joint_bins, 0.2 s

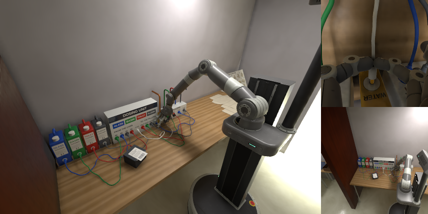R joints 99 63 21 84 -21 34 -88, 178 -643 39, 22 -11 -97, 98 1 22, 0, tips 0 -15 158, 30 94 177, 0 8 161, -30 94 177. Torso joints 861. Base. Camera 875 264 841, -51 -71 -48, -81 59 -1

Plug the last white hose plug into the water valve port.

128 130 128 125 128 130 127 0 128 128 128 128 128 128 128 128 128 128 128 128 128 128 128 128
